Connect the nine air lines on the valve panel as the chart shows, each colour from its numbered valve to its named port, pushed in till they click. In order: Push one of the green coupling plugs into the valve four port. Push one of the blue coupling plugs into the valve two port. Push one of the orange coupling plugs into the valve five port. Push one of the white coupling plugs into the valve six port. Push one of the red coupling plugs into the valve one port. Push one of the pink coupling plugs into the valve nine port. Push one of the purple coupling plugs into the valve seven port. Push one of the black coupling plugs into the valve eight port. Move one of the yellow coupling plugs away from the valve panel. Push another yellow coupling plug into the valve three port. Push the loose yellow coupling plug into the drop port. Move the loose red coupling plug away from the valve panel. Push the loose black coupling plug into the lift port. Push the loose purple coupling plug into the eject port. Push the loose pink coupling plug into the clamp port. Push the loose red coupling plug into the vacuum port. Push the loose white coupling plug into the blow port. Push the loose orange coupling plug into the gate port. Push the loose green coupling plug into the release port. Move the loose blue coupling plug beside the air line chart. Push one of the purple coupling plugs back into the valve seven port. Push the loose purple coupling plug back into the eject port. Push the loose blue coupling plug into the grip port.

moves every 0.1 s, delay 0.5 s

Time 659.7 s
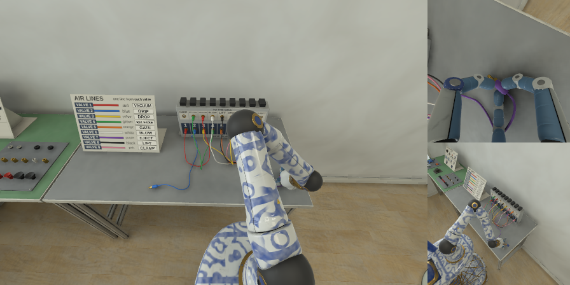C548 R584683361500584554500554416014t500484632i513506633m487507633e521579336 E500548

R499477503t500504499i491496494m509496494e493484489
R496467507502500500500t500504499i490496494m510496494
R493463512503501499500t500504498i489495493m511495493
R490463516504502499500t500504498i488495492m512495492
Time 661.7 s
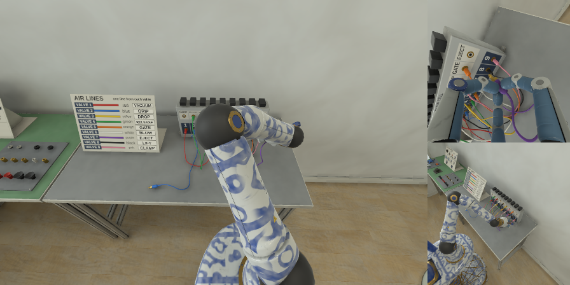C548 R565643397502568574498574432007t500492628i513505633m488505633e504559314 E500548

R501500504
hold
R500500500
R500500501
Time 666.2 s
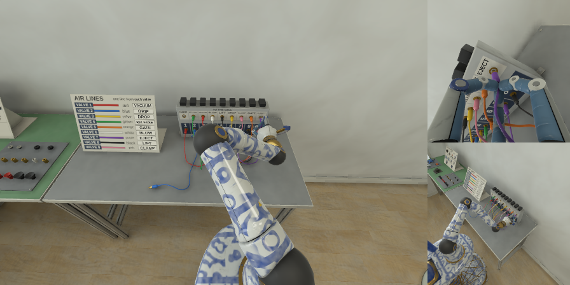C548 R563645417502521598500598479002t500491633i508504634m493504633e499586331 E500548

hold
Rt500523479i472483466m529483468
R500500502
R500499505
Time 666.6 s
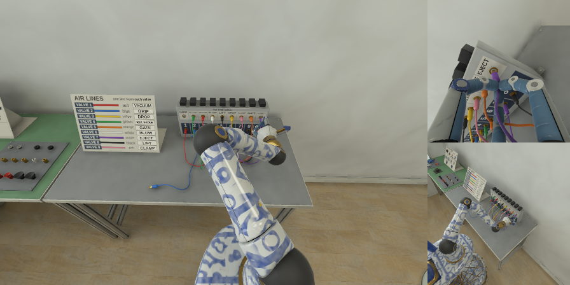C548 R563645417502521598500598479000t500492634i506504635m493505633e499586331 E500548

R500499507
R500500509
R499500511
R499500513
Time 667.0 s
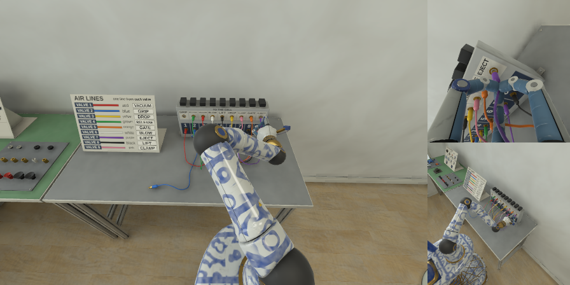C548 R563645417502521598500598479000t500493632i505504633m493505632e499586331 E500548

R499500514
R499500515
R498500515t500522481i472482468
Rm528482470
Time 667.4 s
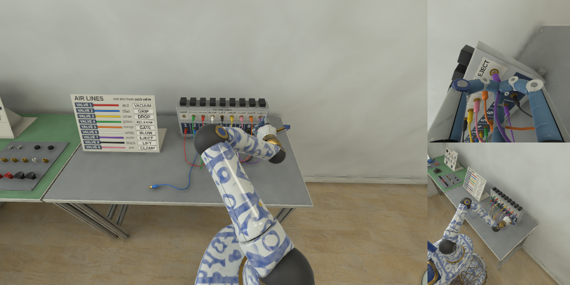C548 R563645419502521598500598479000t500494632i505505632m493505632e499586331 E500548

R499501511
hold
hold
hold
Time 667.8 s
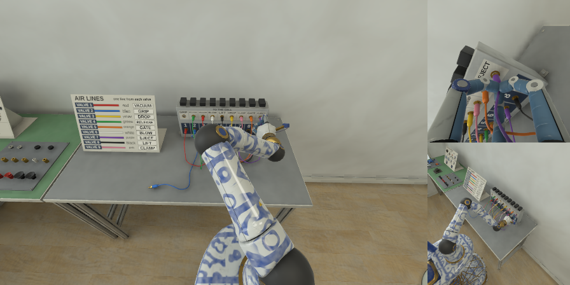C548 R563645421502521598500598479000t500494631i505505632m494505631e500587332 E500548

hold
R499501506t500519484i475484472m525484474
R499501502t500506493i488491487m512491488
R500501500t500491500i506502498m495502499
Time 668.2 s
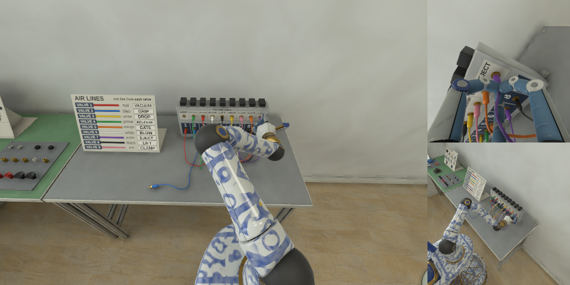C547 R563645422502521598500598479000t500494631i505505632m494505631e500587332 E500548

R500500498t500486502i513506501m488506502
R500499497t500485504i514508503m486508504
R500498496t500491502i511506503
R500491491t500498500i504502501m496502501
R500482485498500500500i500500501
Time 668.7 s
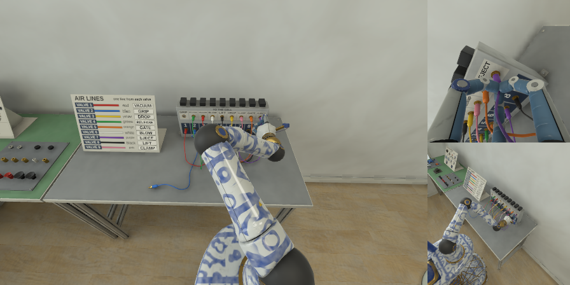C548 R563645420502521598500598479000t500493631i506505631m494505631e499586332 E500548

R499476479494500500500i499499500m501499500
R499475475489500500500
R499475472486499500500
R499476471483499501500
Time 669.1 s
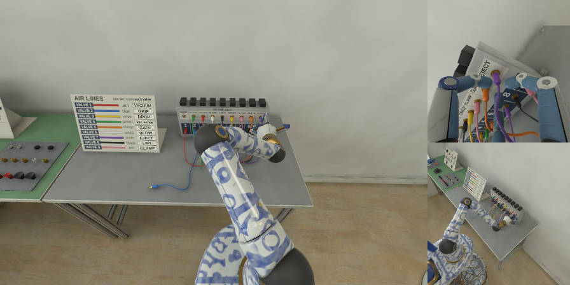C548 R563645419502521598500598479027t500478633i519511632m482511632e499586331 E500548

R497479470481500501500e503456459
R495482471481500500500
R494484472481500500500
R496486476483500500500
